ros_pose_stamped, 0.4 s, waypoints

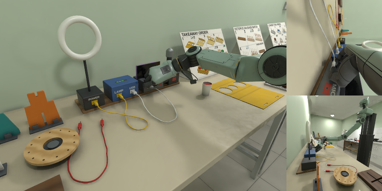R 846 37 43, 74 8 -66, -5 100 6, 0, tips 25 42 129, 24 68 131, 8 54 75, -13 52 67. Camera 228 492 378, 74 -50 -45, -57 -82 -1
pose: {position: {x: 0.8465, y: 0.0368, z: 0.0430}, orientation: {x: -0.010, y: 0.912, z: 0.039, w: 0.407}}
gripper: {position: 0.0001}
thumb: {thumb_x: 0.0249, thumb_y: 0.0420, thumb_z: 0.1285}
index: {index_x: 0.0244, index_y: 0.0683, index_z: 0.1305}
middle: {middle_x: 0.0083, middle_y: 0.0541, middle_z: 0.0752}
ring: {ring_x: -0.0133, ring_y: 0.0519, ring_z: 0.0667}

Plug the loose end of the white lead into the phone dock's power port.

pose: {position: {x: 0.8480, y: 0.0350, z: 0.0409}, orientation: {x: -0.010, y: 0.912, z: 0.039, w: 0.407}}
gripper: {position: 0.0000}
thumb: {thumb_x: 0.0258, thumb_y: 0.0583, thumb_z: 0.1206}
index: {index_x: 0.0275, index_y: 0.0530, index_z: 0.1213}
middle: {middle_x: 0.0083, middle_y: 0.0542, middle_z: 0.0751}
ring: {ring_x: -0.0133, ring_y: 0.0520, ring_z: 0.0666}
